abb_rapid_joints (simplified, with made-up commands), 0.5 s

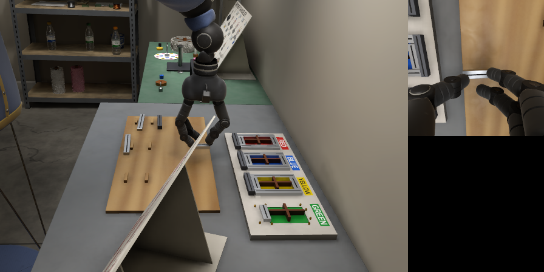R joints 120 16 -121 102 -62 24 -13, 750 -4 71, -2 0 -100, -99 -12 1, 19, tips 0 -23 176, 15 27 179, -15 11 175. Torso joints 531. Base. Camera 855 -1009 561, -9 90 -43, 99 12 4
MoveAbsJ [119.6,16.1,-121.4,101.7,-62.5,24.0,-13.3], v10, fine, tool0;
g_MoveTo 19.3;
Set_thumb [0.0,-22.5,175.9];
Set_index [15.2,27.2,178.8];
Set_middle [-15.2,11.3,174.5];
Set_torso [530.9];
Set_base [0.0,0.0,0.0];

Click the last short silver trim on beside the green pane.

MoveAbsJ [118.0,18.4,-122.9,94.0,-64.8,24.8,-2.1], v200, fine, tool0;
g_MoveTo 4.4;
Set_thumb [0.0,-11.5,171.5];
Set_index [15.2,13.0,174.4];
Set_middle [-15.2,11.4,174.3];
Set_base [-0.2,0.0,0.0];
